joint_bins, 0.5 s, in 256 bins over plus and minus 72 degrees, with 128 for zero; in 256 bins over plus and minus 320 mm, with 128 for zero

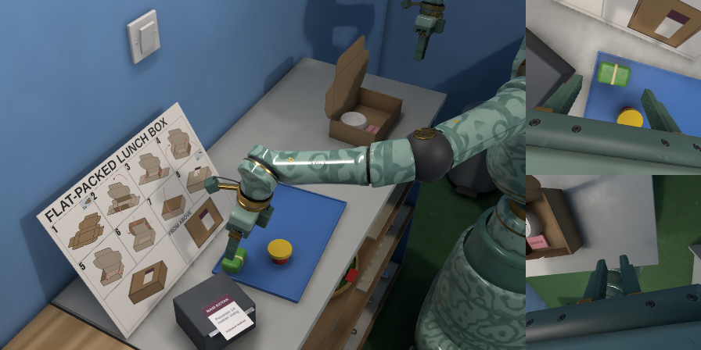R joints 79 59 -72 118 120 -101 89, 429 -219 141, 0 24 -97, -2 -97 -24, 19. L joints 91 68 -96 51 120 -76 11, 523 643 95, 25 4 -97, 15 -99 0, 86. Torso joints 314. Base. Camera 60 1347 971, 38 -66 -64, -87 -50 0

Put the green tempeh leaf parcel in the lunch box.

128 128 128 128 128 128 128 45 114 115 132 107 133 138 114 181 128 128 128 128
